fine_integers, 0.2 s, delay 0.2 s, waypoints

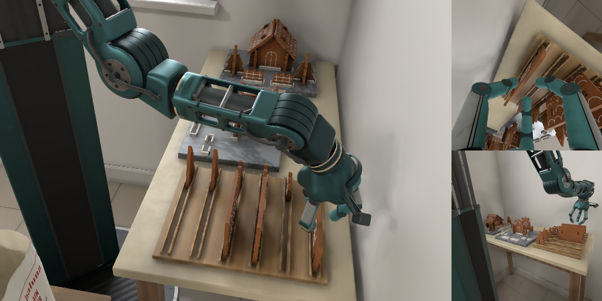R 492 343 107, -12 18 -98, -66 -75 -6, 36, tips 0 -26 153, 23 13 152, -23 13 152. Base. Camera 823 -107 658, -64 45 -62, 54 84 5
49243,34293,10725,-28090,10581,2720,3630,0,-2641,15269,2290,1322,15239,-2294,1325,15222,0,0,0

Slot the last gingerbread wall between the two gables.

49335,34240,9813,-28003,10724,2614,3609,0,-2638,15274,2324,1369,15184,-2369,1363,15251,-17,0,-1
